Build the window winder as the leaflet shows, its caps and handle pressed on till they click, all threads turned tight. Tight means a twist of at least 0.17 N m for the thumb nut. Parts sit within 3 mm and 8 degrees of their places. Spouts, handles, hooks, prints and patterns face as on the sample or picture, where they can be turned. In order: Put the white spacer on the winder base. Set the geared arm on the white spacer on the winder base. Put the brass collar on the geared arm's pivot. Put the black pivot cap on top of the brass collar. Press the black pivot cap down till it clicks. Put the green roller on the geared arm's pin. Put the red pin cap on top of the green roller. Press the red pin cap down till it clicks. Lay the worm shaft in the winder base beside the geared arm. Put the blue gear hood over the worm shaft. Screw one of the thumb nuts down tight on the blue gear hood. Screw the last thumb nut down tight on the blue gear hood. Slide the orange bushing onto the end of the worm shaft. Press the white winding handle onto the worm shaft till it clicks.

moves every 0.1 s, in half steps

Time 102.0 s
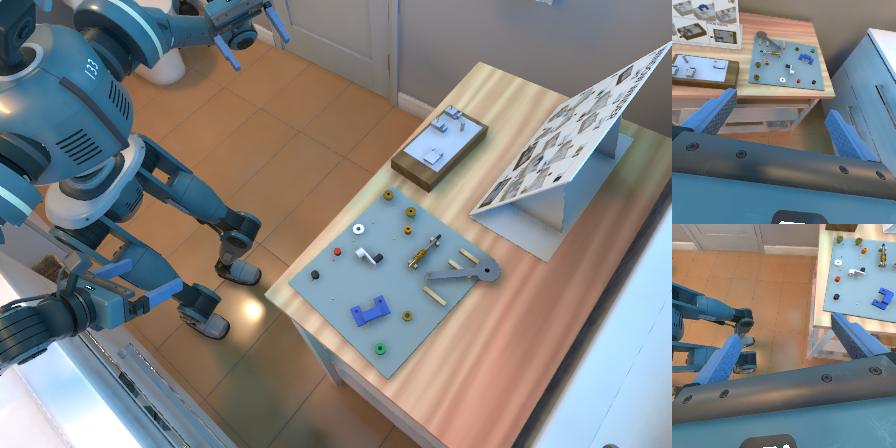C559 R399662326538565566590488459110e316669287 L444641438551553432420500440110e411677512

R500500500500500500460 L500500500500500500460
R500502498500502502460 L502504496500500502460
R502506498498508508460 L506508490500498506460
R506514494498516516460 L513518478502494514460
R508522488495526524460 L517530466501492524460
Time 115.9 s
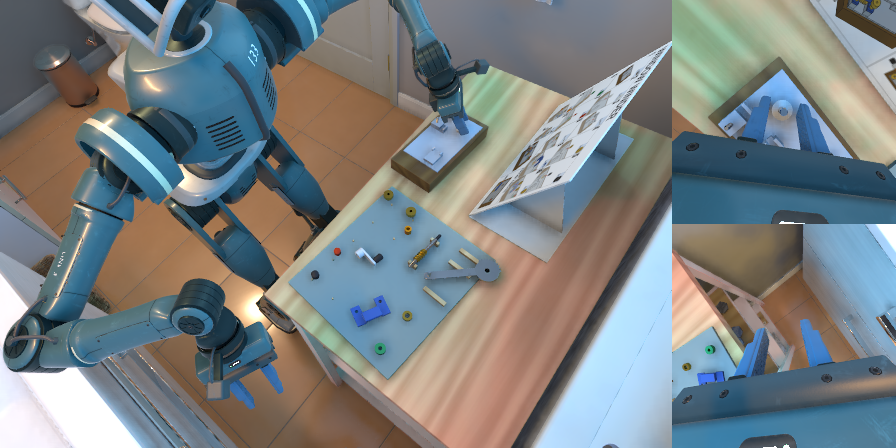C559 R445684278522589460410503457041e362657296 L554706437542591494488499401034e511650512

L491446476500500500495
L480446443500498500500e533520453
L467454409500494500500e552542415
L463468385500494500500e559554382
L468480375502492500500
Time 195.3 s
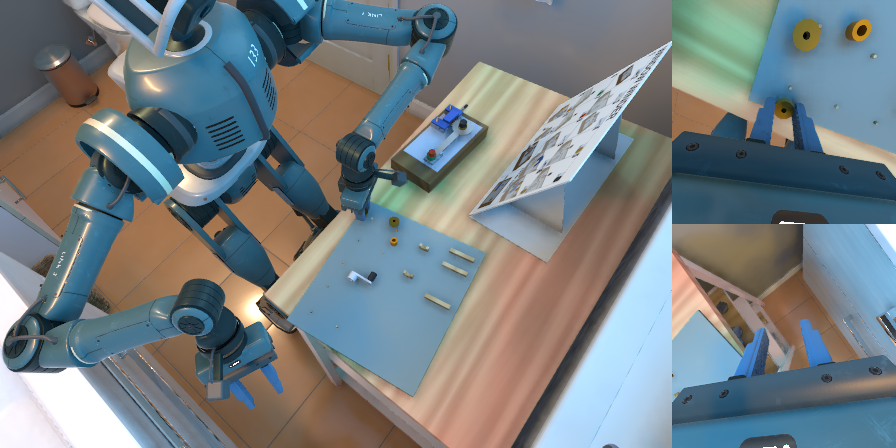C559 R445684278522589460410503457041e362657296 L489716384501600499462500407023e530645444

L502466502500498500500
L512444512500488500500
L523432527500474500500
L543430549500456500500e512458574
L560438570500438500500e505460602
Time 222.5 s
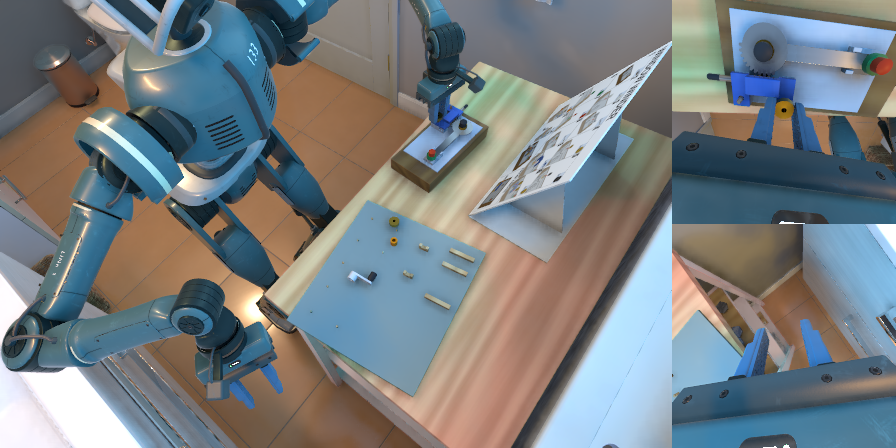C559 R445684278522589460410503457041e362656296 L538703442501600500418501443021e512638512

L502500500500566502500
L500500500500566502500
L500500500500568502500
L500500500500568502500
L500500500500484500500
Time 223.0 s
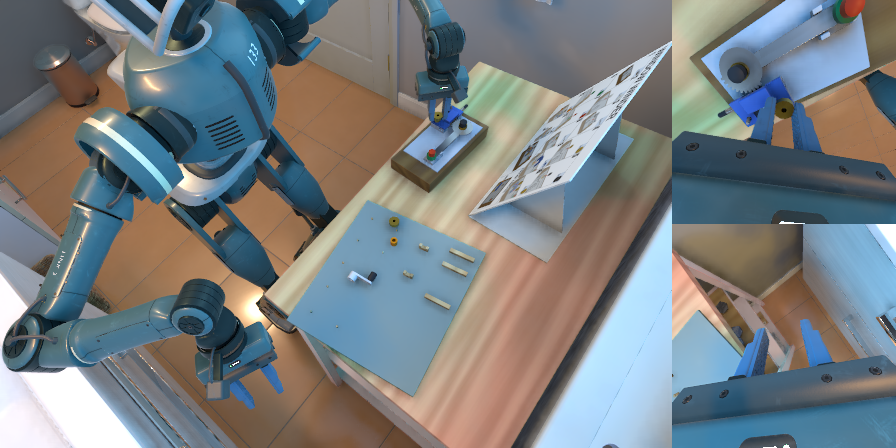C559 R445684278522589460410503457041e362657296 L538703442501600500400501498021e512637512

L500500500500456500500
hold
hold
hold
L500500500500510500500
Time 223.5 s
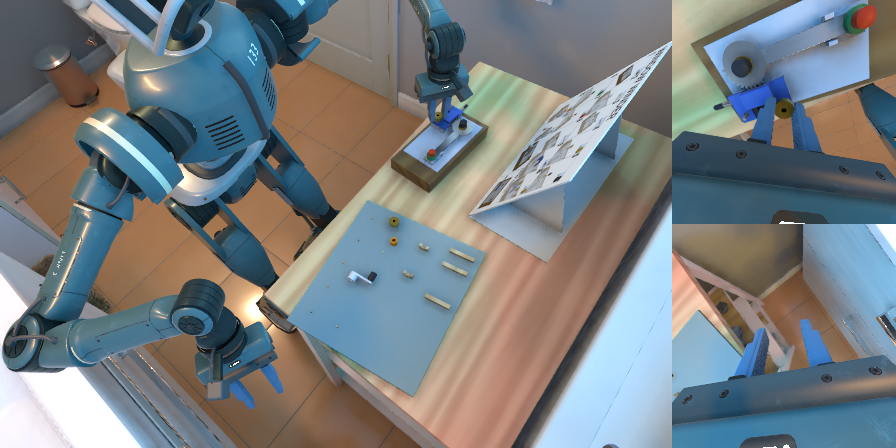C559 R445684278522589460410503457041e362657296 L538703442501600500402501479021e512637512

L500500500500520500500
L500500500500524500500
L500500500500522500500
L500500500500514500500
hold
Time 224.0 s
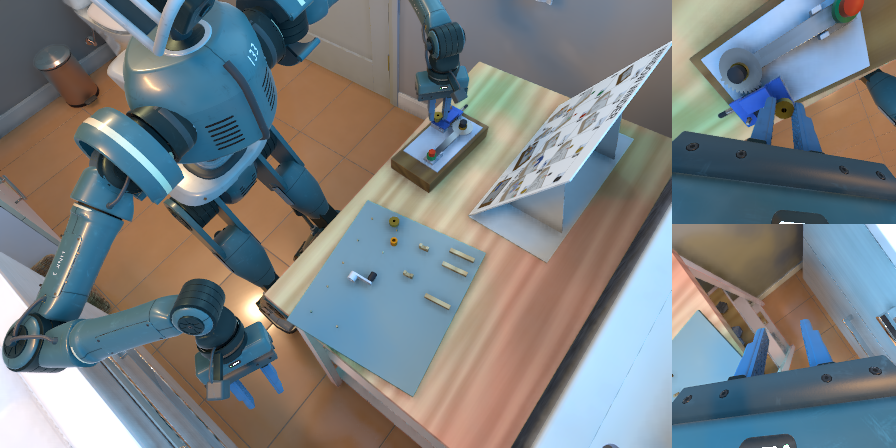C559 R445684278522589460410503457041e362657296 L538703442501600500400501494021e512638512

hold
L500500500500508500500
L500500500500514500500
L500500500500516500500
L500500500500512500500
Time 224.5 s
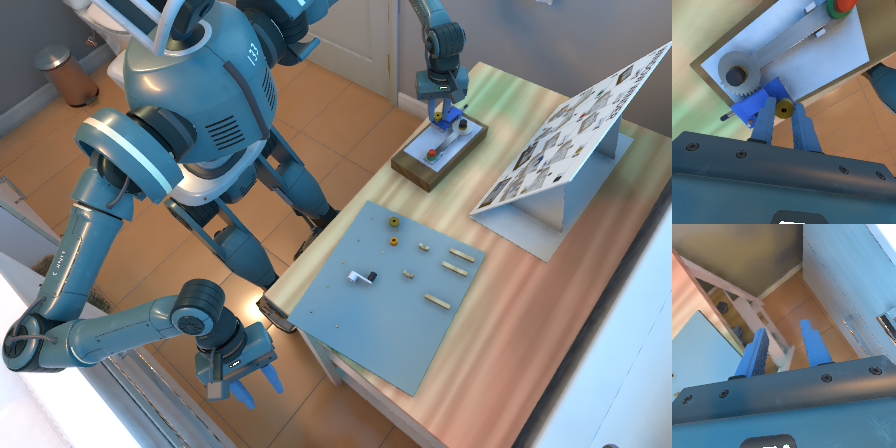C559 R445684278522589460410503457041e362657296 L538703442501600500400501500021e512638512

L500500500500508500500
hold
hold
L500500500500504500510
hold
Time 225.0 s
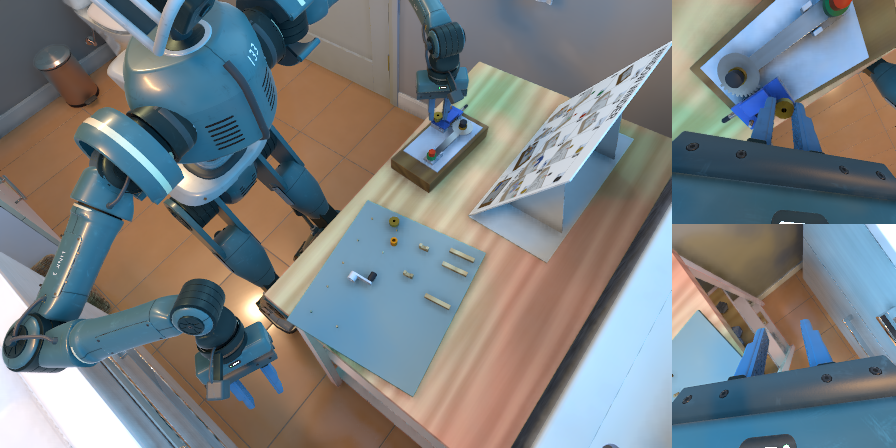C559 R445684278522589460410503457041e362657296 L538703442501600500400501503022e512638512

hold
hold
L500498500
L500486500
L500474498500498500500
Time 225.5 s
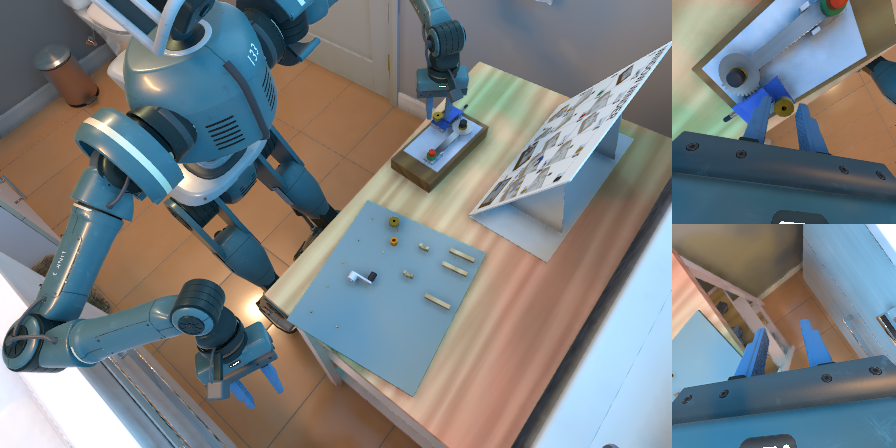C559 R445684278522589460410503457041e362657296 L538701442501600499400501504031e512637512

L494464486500488500500
L487464472500474500505
L475470449500456500500
Re498500500 L468478433500440500500e539488449
L460484417500428500500e548488431
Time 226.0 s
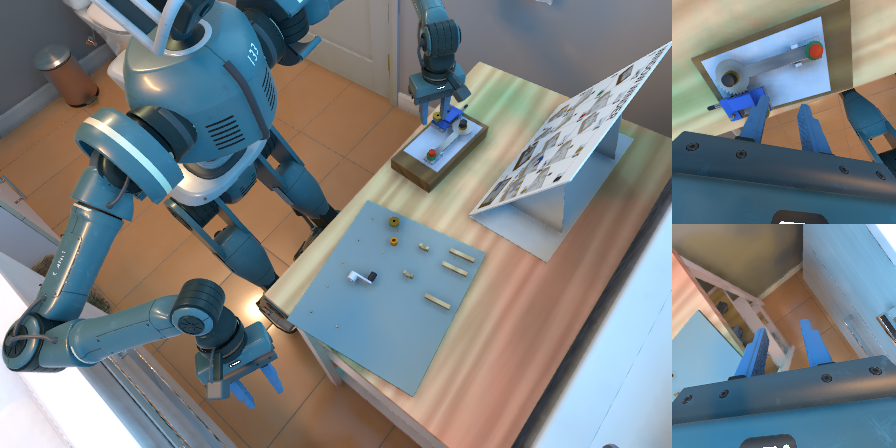C559 R445684278522589460410503457041e362657296 L532694430501600500405501469036e517636506

L457488409500418500500e550490417
L453496405500414500500e549494407
L453502403500412500500e545494403
Re500504500 L453506403498412500500e537496399
L453510403498412500500e529496397
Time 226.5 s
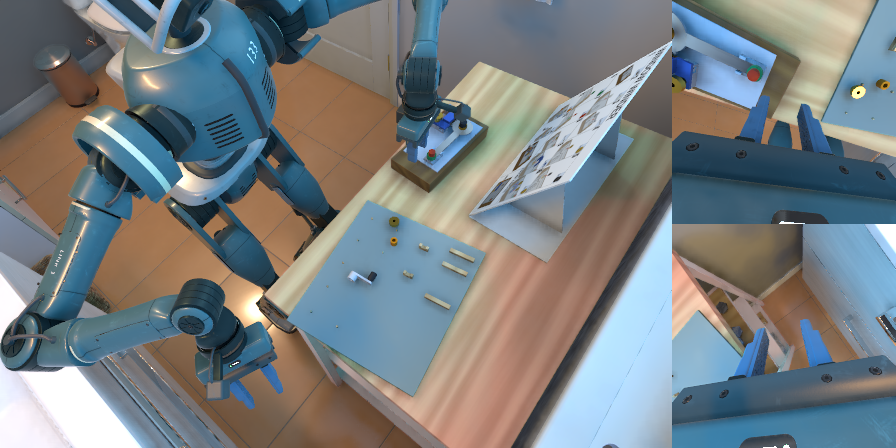C559 R445684278522589460410503457041e362656297 L520694405501600500453500412036e529634482

L453516403500412500500
L455520403498414500500
L457530411498418500500
L462536419498426500500
L468542435500440500500
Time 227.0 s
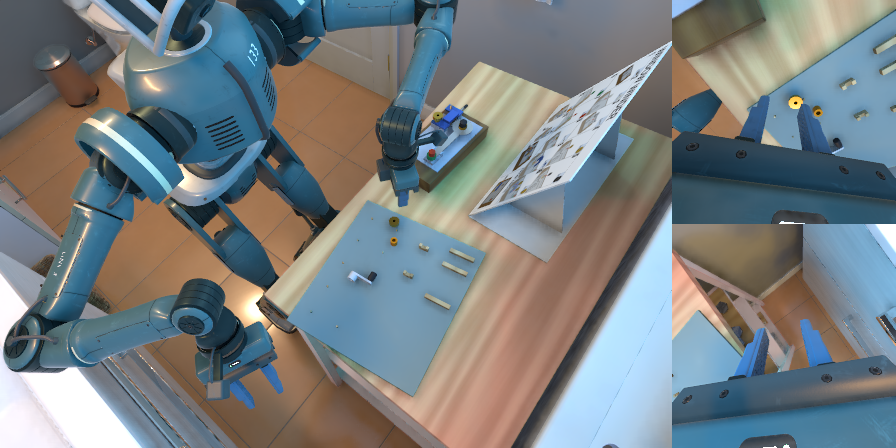C559 R445684278522589460410503457041e362657296 L509701381501600500523500403036e532637455

L475546453498456500500
L487540474498474500500
L494532488498488500500
L498518494
hold
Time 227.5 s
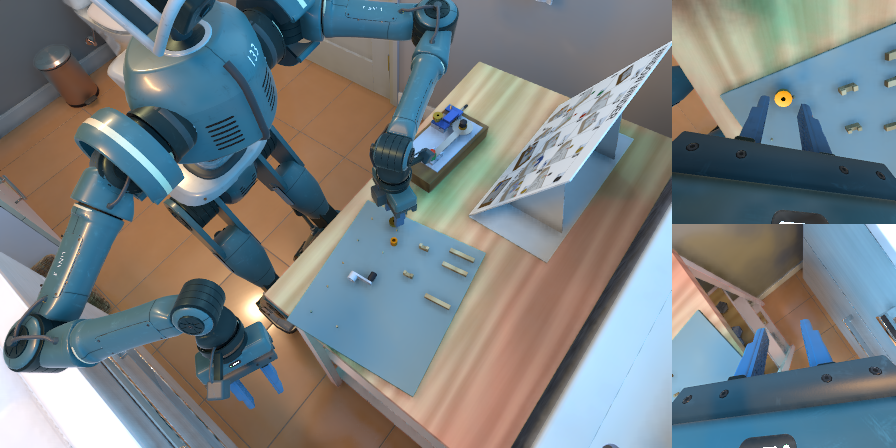C559 R445684278522589460410503457041e362657296 L506709376501600499539499408036e531642446

L500500500500500500500
hold
hold
hold
L502500502
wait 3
L500508500
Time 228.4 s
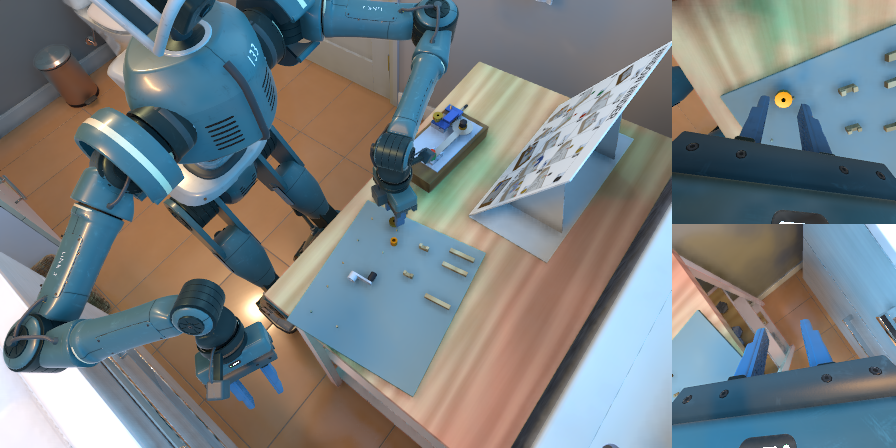C559 R445684278522589460410503457041e362657296 L507709376501600499539499408036e531642447

L498516500
L498524500
L500528500
L500526500
L500520500
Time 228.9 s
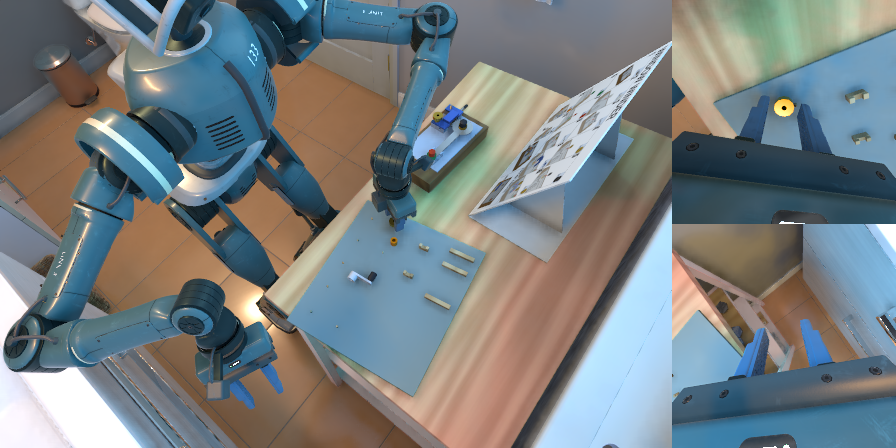C559 R445684278522589460410503457041e362657296 L506715376501600499539499408036e531645446

L500512500
hold
L500500500
L500498500500500500464
hold
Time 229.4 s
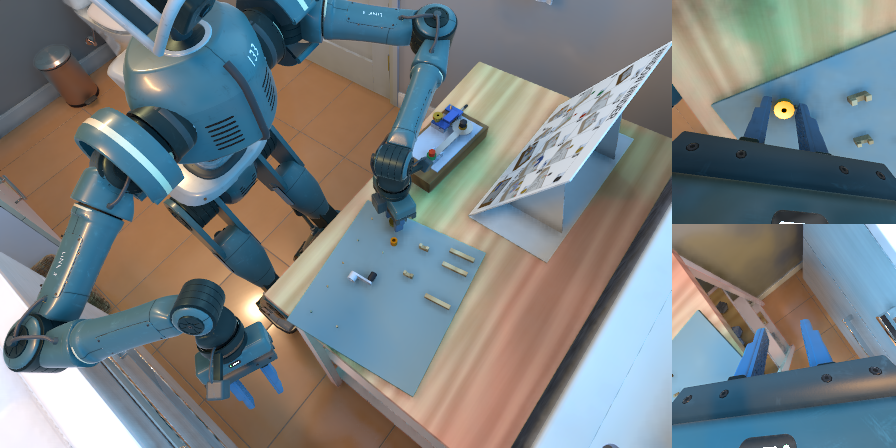C559 R445684278522589460410503457041e362657296 L506716376501600499539499408031e531646446

L500500500
hold
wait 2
L500488500
L502472502e502482502
L508450510500494500500e506466514
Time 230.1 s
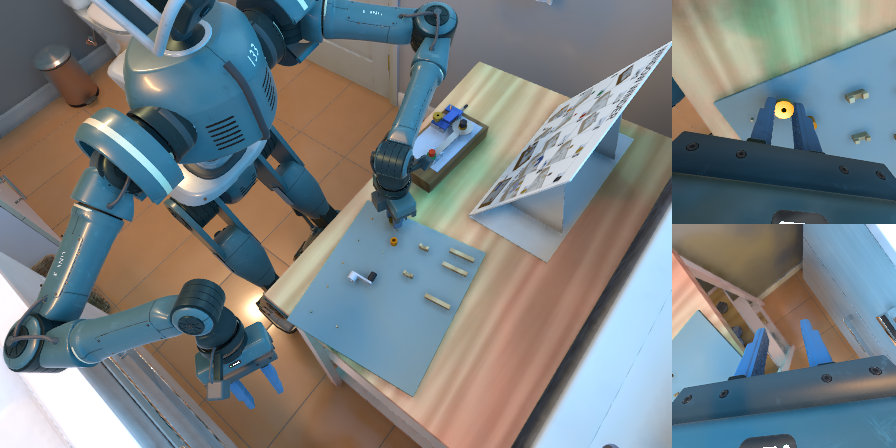C559 R445684278522589460410503457041e362657296 L507713376501600499539499408022e531644447

L515436526500486502500
L528432553500474502500
L542438575502462500500
L551450592502454500500
L555462602502450500500
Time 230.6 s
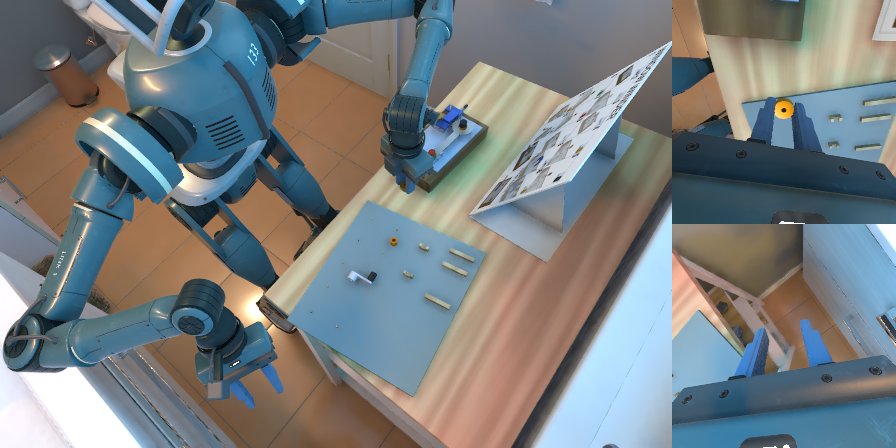C559 R445684278522589460410503457041e362657296 L515698391501600499562499421022e532636465

L557472606500448500500
L559478608500446500500
L559486608502446500500
L559490608502446500500
L559496608502446500500
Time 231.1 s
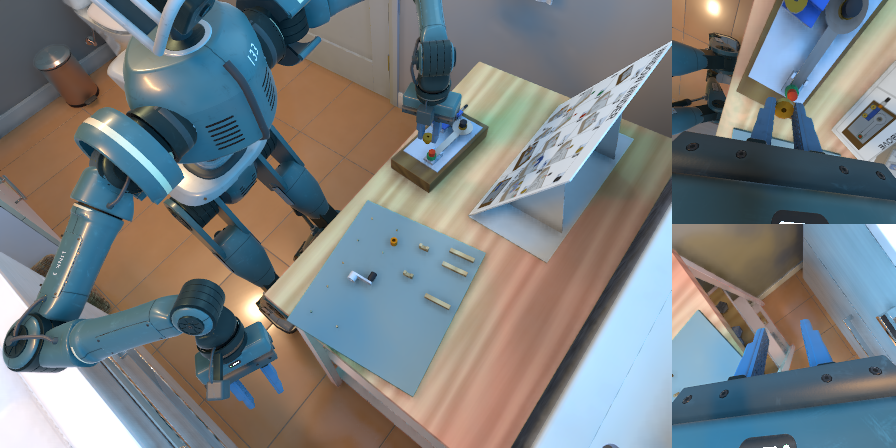C559 R445684278522589460410503457041e362657296 L530692420500600499591499460022e524635495

L559500608502446500500
L557508604502448500500
L555512598500452500500
L546518583500458498500
L536520565502468498500
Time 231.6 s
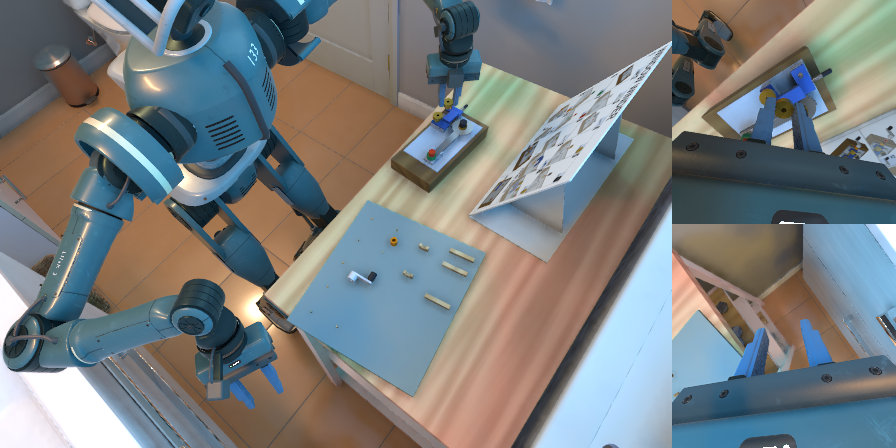C559 R445684278522589460410503457041e362657296 L544695446500600499600500504022e511637514

L523522541502480500500
L513520522500490500500
L504512508500496500500
L500504502
hold
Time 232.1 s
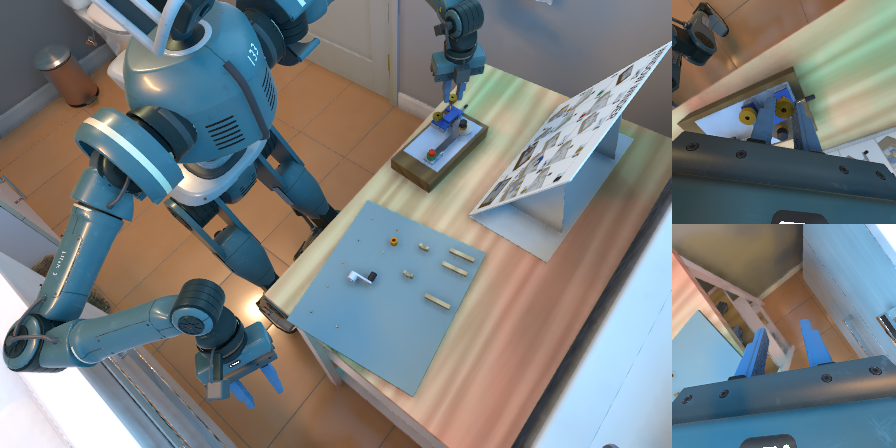C559 R445684278522589460410503457041e362657296 L548698452500600500599500514022e508637516

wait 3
L500504498
L500510498
L500512498
L500510498
L500510500
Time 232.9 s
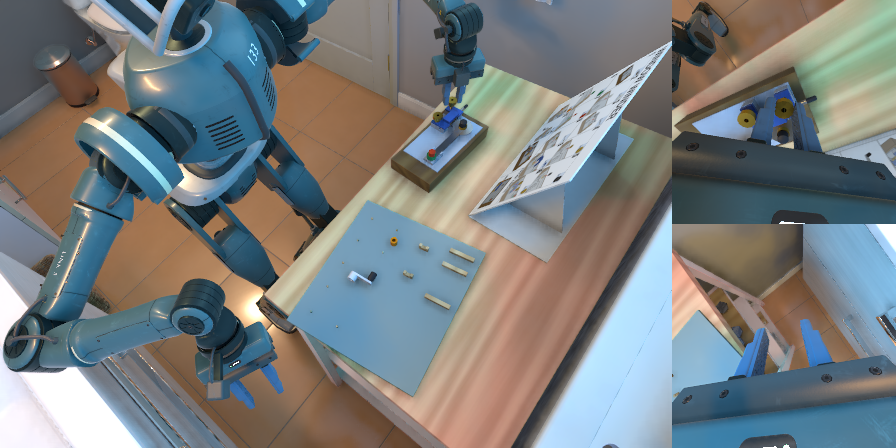C559 R445684278522589460410503457041e362657296 L548700452500600500599500514022e509637516

L500512500
L500510500
hold
hold
L500502498500546500500
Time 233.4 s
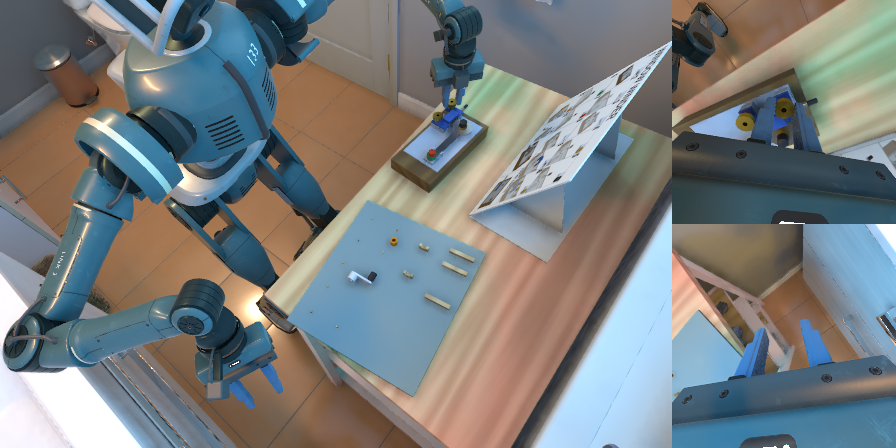C559 R445684278522589460410503457041e362657296 L548702452500600500599499514022e509638516

L500502498500590500500
L500502498500612500500
L500502498500616500500
L500502498500616500500
L500502498500616500500e500494500
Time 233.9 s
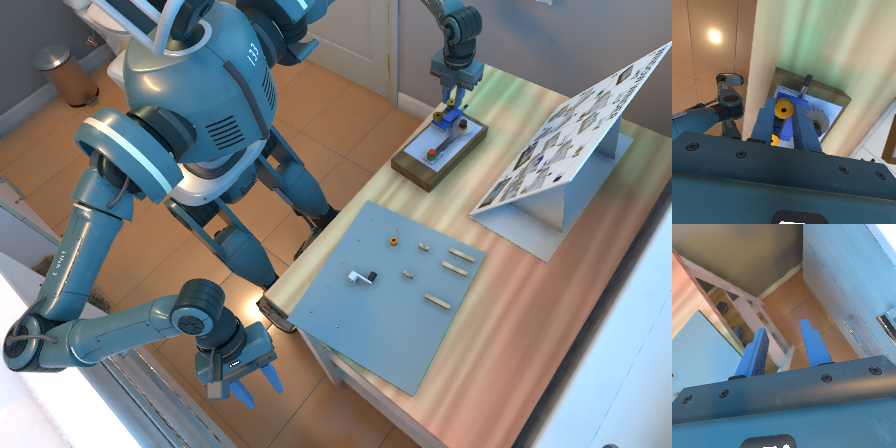C559 R445684278522589460410503457041e362657296 L548702452501600500571499430022e509638516

L500502498500616502500
L500502500500616502500
L500502500500616502500
L500502500500616502500
L500502500500614502500
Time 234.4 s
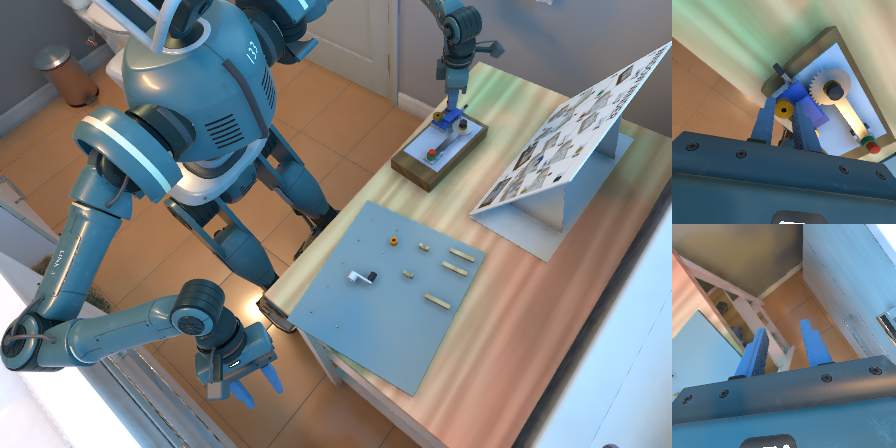C559 R445684278522589460410503457041e362656297 L548702452501600500475500403022e509637516

L500502500502614502500
L500502500502614500500
L500502500500614500500
L500502500502614500500
L500502500502616500500
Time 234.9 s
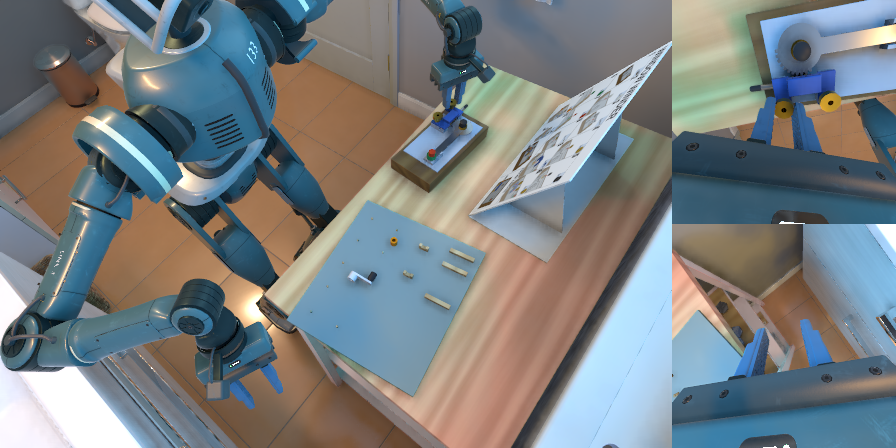C559 R445684278522589460410503457041e362656297 L548702452501600500404501470022e509638516

L500502500500616500500
L500502500500614500500
L500502500502614500500
Re500500498 L502502500502614500500e502494498
L502502500500614500500
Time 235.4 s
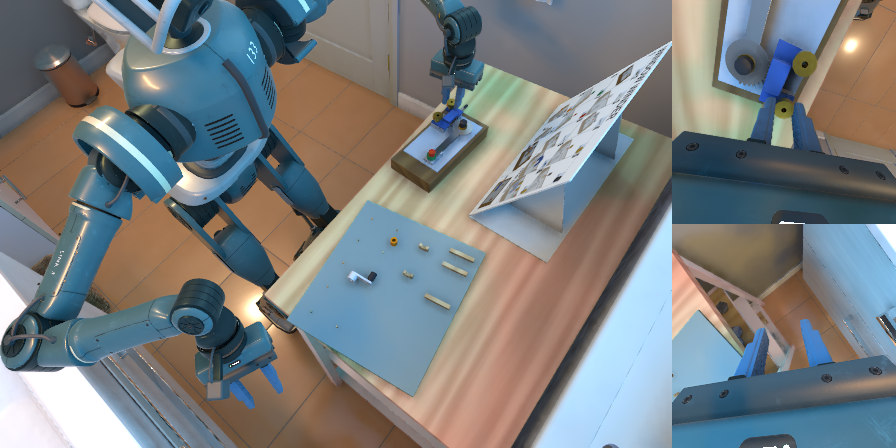C559 R445684278522589460410503457041e362656296 L547702452501600500425501566022e509638516

L502502500500616500500
L502502500500616500500
L502502500500616500500
L502502500500614500500
L502502500500614500500
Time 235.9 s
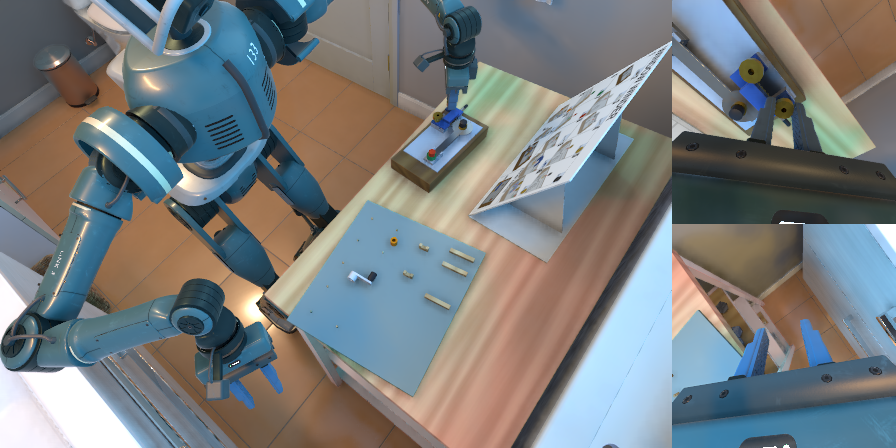C559 R445684278522589460410503457041e362656296 L547702452501600500519500598022e509637516

L502502500500614500500
L502502500502608500510
L502502498502570500509
hold
L500500500500504500500
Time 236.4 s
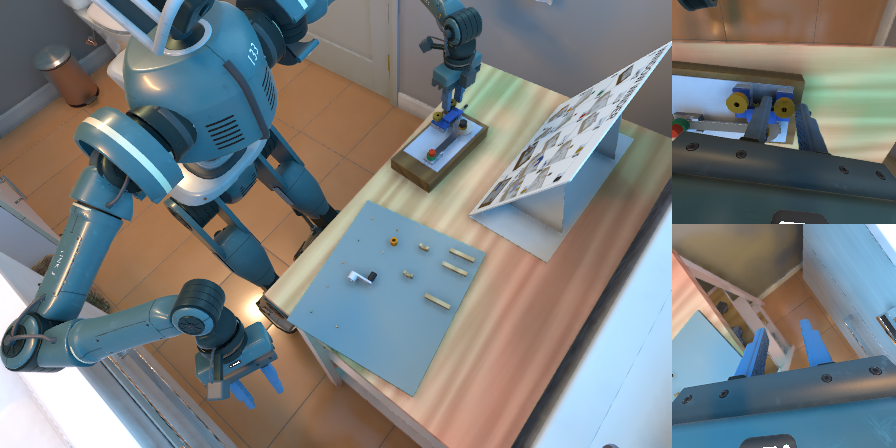C559 R445684278522589460410503457041e362656296 L548703452501600500579499561031e509638515

L500500502500492500500
L500500502500454500500
L500500500500410500500
L500500500500388500500
L500500500500384500500
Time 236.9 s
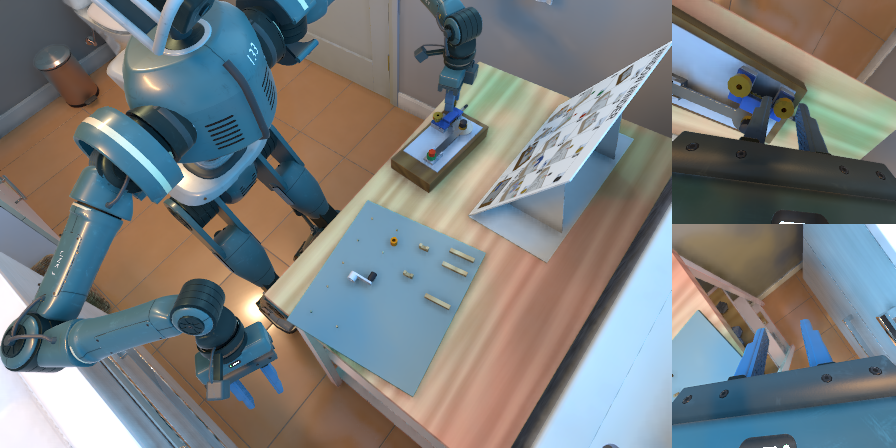C559 R445684278522589460410503457041e362656296 L548703452501600500537499593031e509638516

Re500500498 L500500500500384500500e500494500
L500500500500384500500
L500498498500384498500
L498500500500384500500
L500502500500384500500
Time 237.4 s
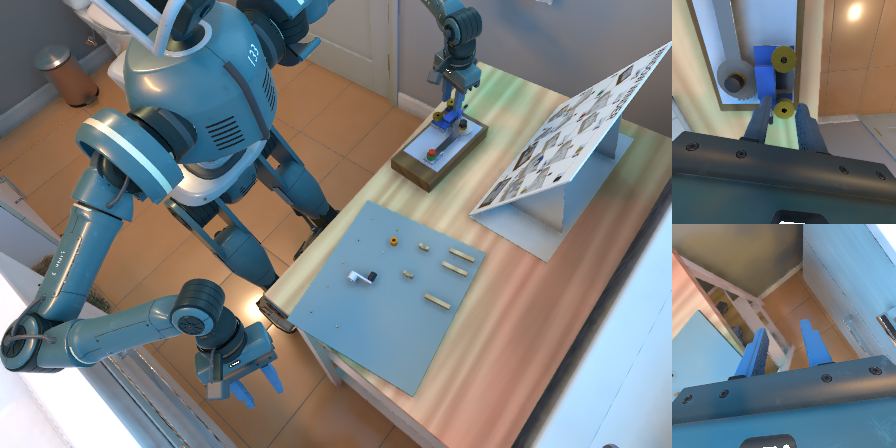C559 R445684278522589460410503457041e362656296 L548703452501600500448500585031e509637515

L502500500500384498500
L500500500500384498500
L500500500500384500500
L500500500500384500500
L500500500500386500500
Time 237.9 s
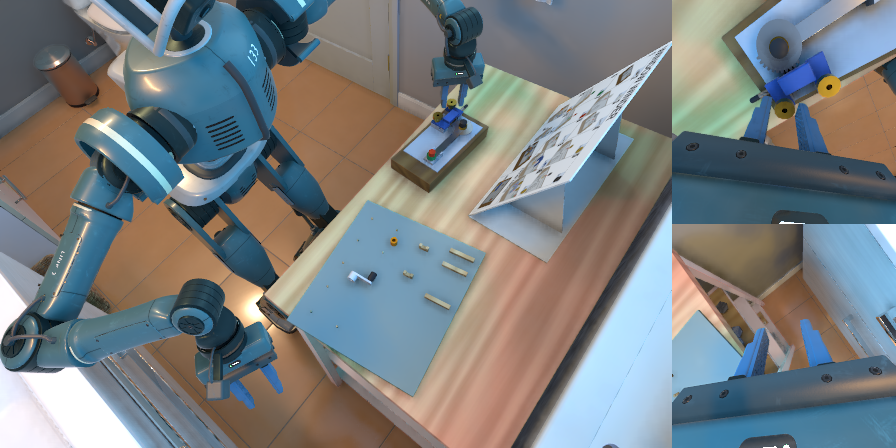C559 R445684278522589460410503457041e362656296 L548703452500600500401500487031e509638515

L500500500500386498500
L498500500500384498500
L500500500500384500500e500496502
Re502506502 L500500500500384500500
L500500500500384500500
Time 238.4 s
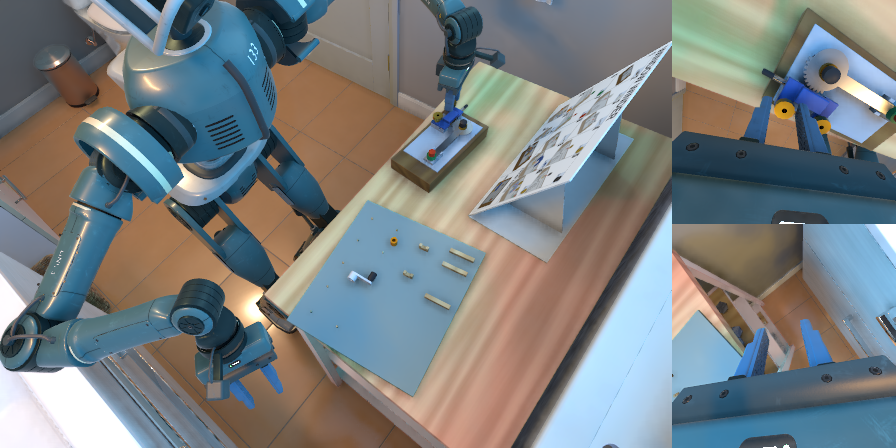C559 R445684278522589460410503457041e362656296 L548703452501600500461500408031e509638516

L500500500500384498500
L500500500500384498500
L500502500500384500500
L500500500500384500500
L500500500500384500500
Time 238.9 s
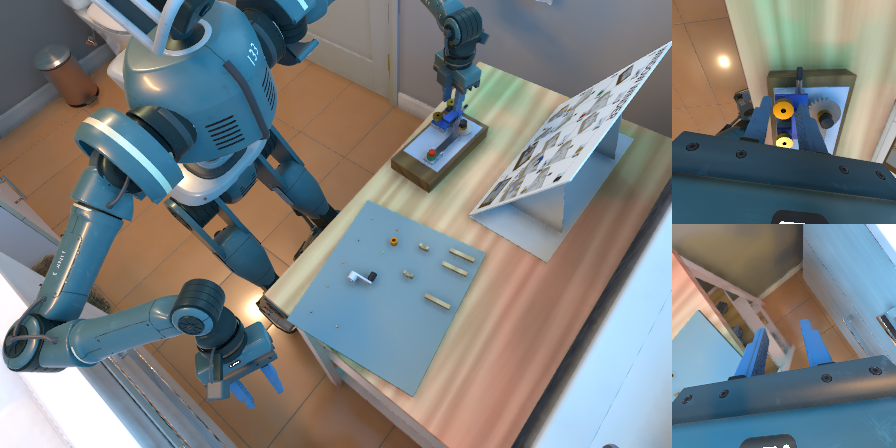C559 R445684278522589460410503457041e362657296 L548703452501600500560500420031e509638516

Re500502500 L500500500500384500500e500494500
L500500500500384500500
L500498500500384500500
L498500500500392500500
L500500500500432500500
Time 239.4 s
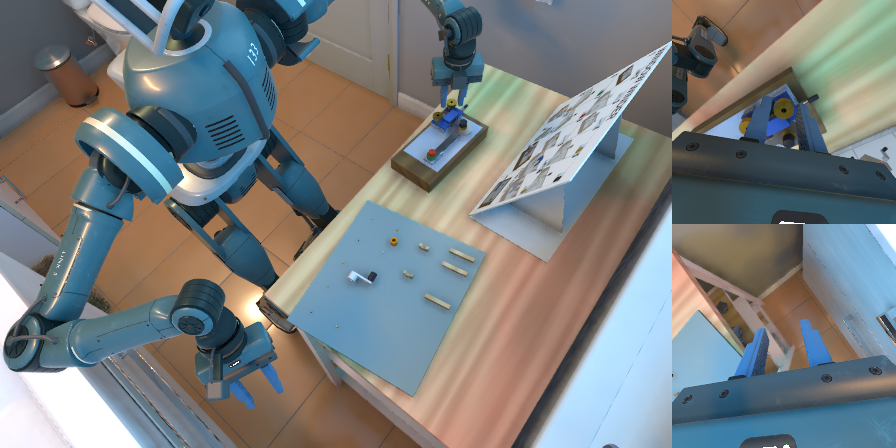C559 R445684278522589460410503457041e362657296 L548703452501600500600499509031e509637516

L500500500500474500500
hold
L500500500500500500469
hold
hold
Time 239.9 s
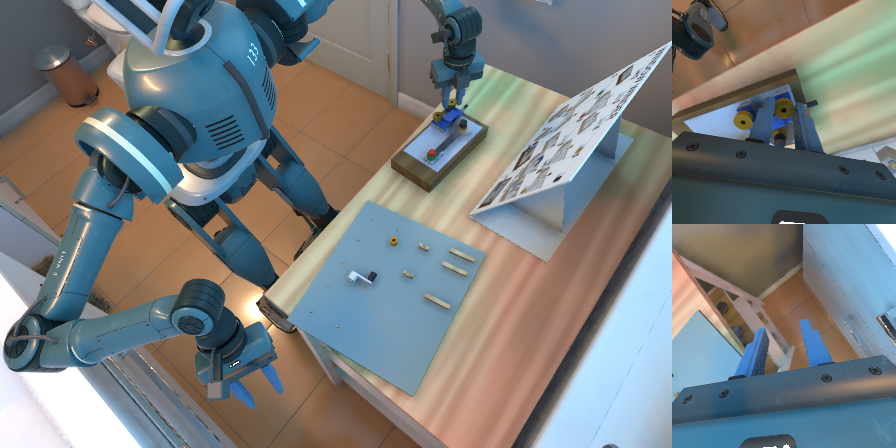C559 R445684278522589460410503457041e362657296 L548702452501600500598499521023e509638516

hold
hold
hold
L500500500500546500500
L500500500500592500500
L500500500500614500500
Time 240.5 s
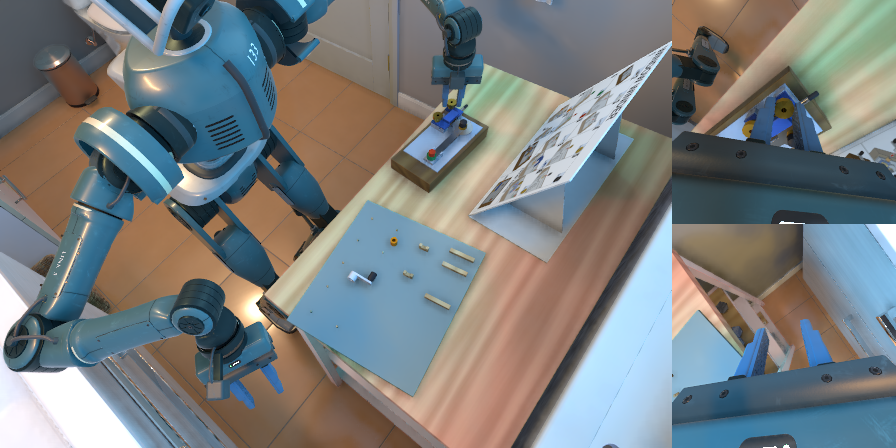C559 R445684278522589460410503457041e362657296 L548703452501600500598499479023e509638516

L500500500500616500500
L500500500500616500500
L500500500500616500500
L500500500500616500500
L500500500500616500500
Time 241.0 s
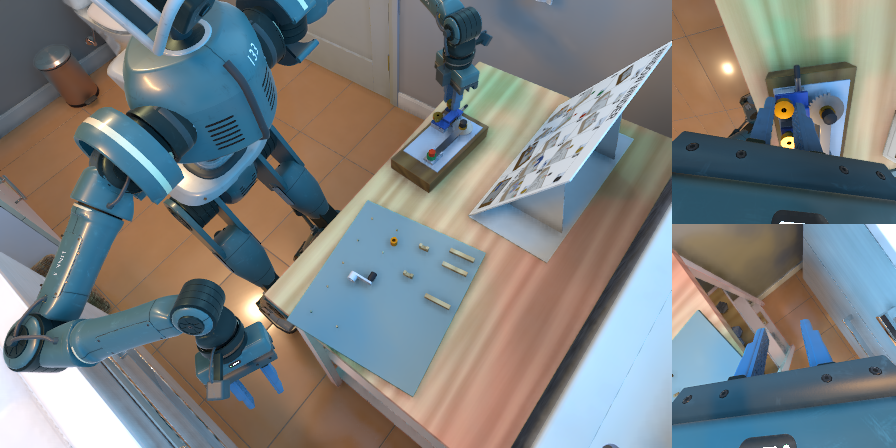C559 R445684278522589460410503457041e362657296 L548703452501600500531500405023e509638516

Re500502500 L500500500500616500500e502494498
L500500500500616500500
L500500500500616500500
L500500500502616502500
L500500500502616500500
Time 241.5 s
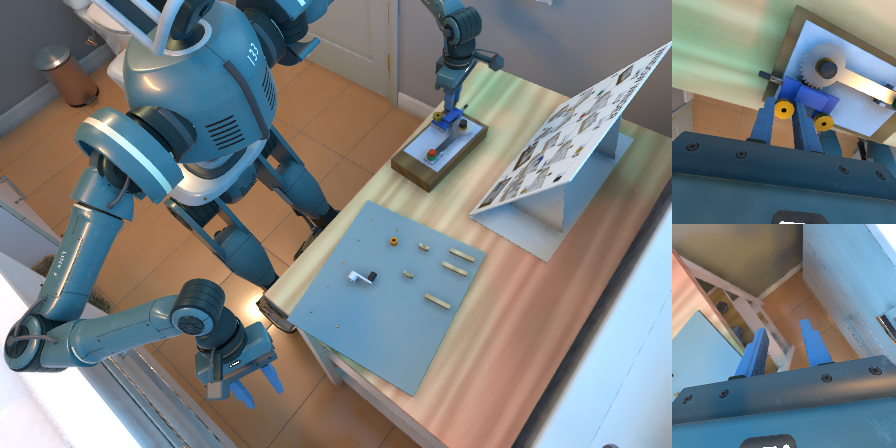C559 R445684278522589460410503457041e362657297 L548703452501600500434500425023e509637516

L500500500500616500500
L500500500502616500500
L500500500502616500500
L500500500502616500500
L500500500502616500500
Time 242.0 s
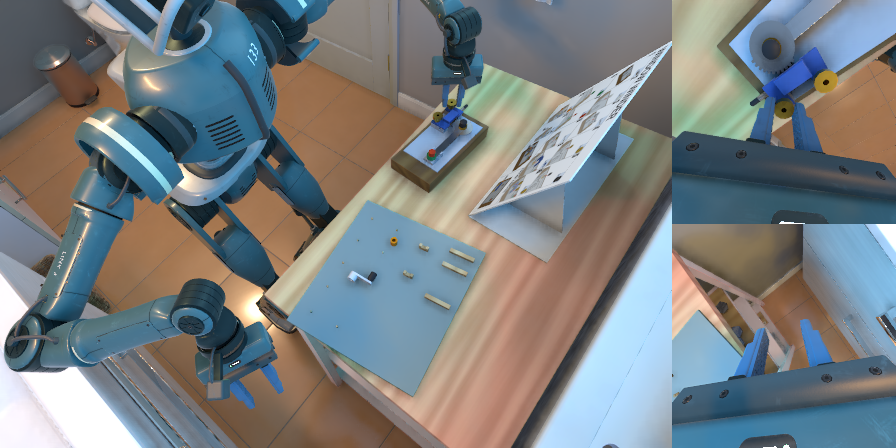C559 R445684278522589460410503457041e362657297 L548703452501600500402501519023e509638516

L500500500502616500500
L500500500502616500500
L500500500502616500500
Re500502500 L500500500502616500500e502494498
L500500500502616500500
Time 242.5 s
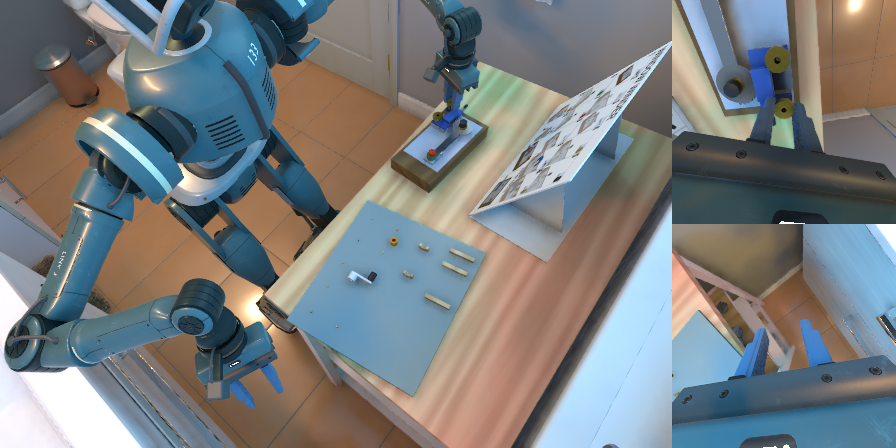C559 R445684278522589460410503457041e362657297 L548703452501600500467501594023e509638516

L500500500502616500500
L500500500502616500500
L500500500502616500500
L500500500502616500500
L500500500502608500510
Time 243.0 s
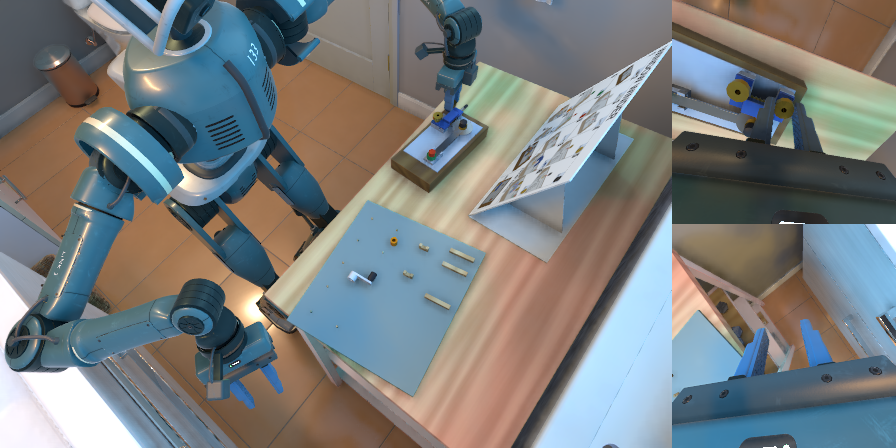C559 R445684278522589460410503457041e362657297 L548703452501600500564500577024e509637516

L500500500502570500508
hold
L500502500500504500500
L500502500500492500500
L500500500500454500500
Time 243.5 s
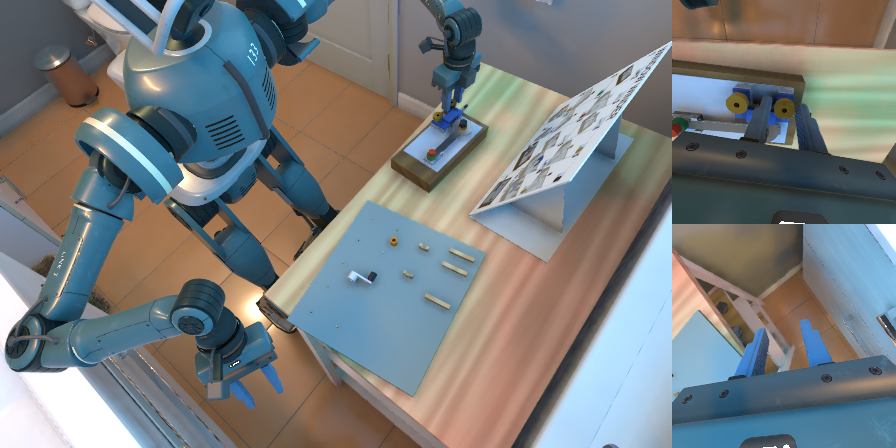C559 R445684278522589460410503457041e362657297 L548703452501600500576499565031e509638516

L502500500500412500500
L500500500500388500500
L500500500500384500500
L500500500500384500500
L500500502500384498500
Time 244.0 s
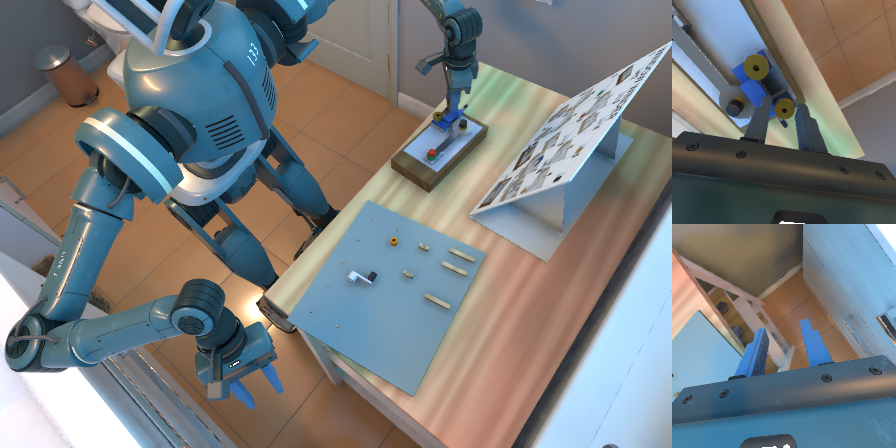C559 R445684278522589460410503457041e362657297 L548703452501600500487500599031e509638515

Re500502500 L500498500500384498500e500492500
Re498492498 L500500500500384500500
L502498498500384500500
L498502500500384500500
L500500500500384500500
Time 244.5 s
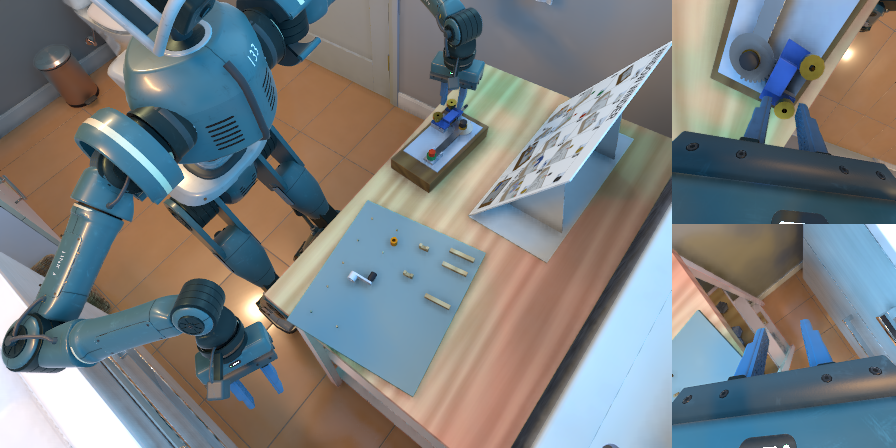C559 R445684278522589460410503457041e362656296 L548703452501600500408501538031e509637515

L500500500500384500500
L500500500500384500500
L500500500500384498500
L500500500500384498500
L500500500500384500500
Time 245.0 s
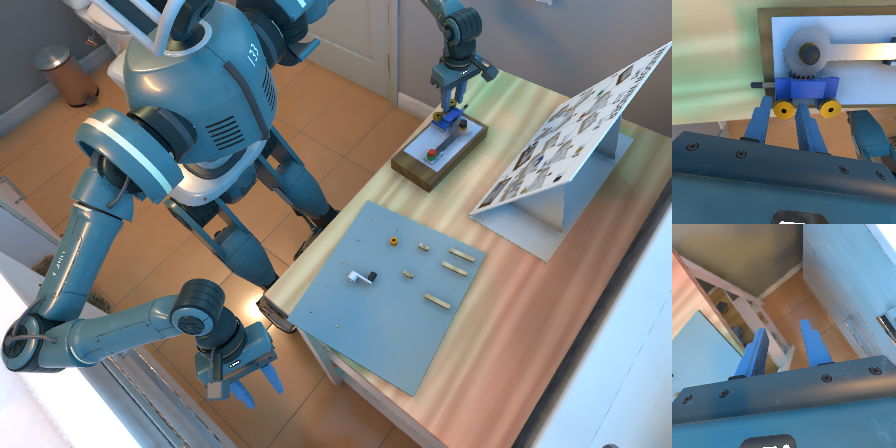C559 R445684278522589460410503457041e362656296 L548703452501600500420501440031e509638516

L500500500500386500500
L500500500500386500500
L500500500500384498500
L500500500500384498500e500496502
L500500500500384500500
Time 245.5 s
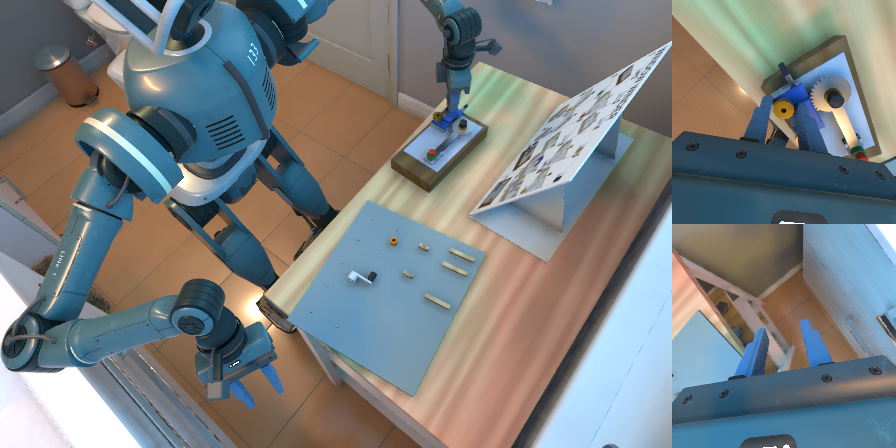C559 R445684278522589460410503457041e362656296 L548703452501600500511500401031e509638516

L500500500500384500500
L500502500500384500500
L500500500500384500500
L500498500500384500500
L500500500500384500500
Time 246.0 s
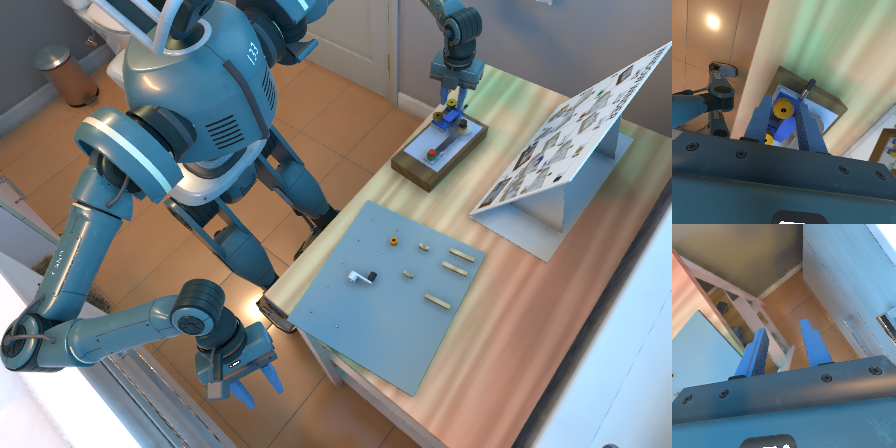C559 R445684278522589460410503457041e362656296 L548703452501600500592499460031e509638516

L500500500500384500500
L500500500500392500500
L500500500500430500500
hold
L500500500
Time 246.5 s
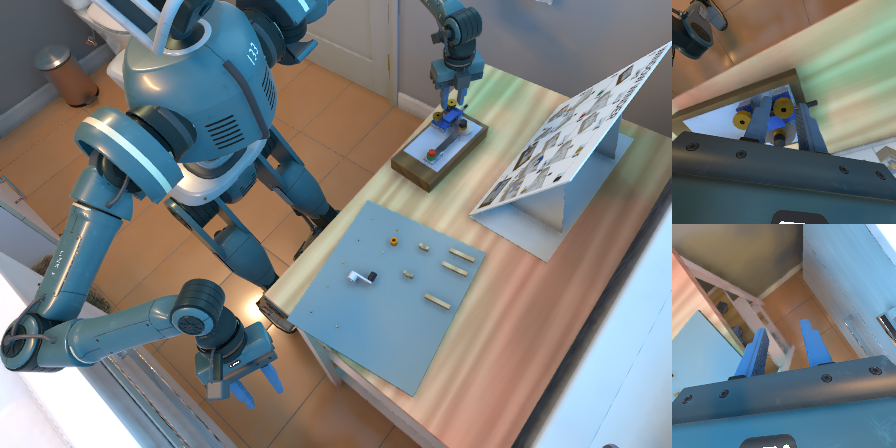C559 R445684278522589460410503457041e362656296 L548703452501600500598499521031e509638516

L500500500500500500469
hold
hold
hold
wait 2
L500500500500546500500
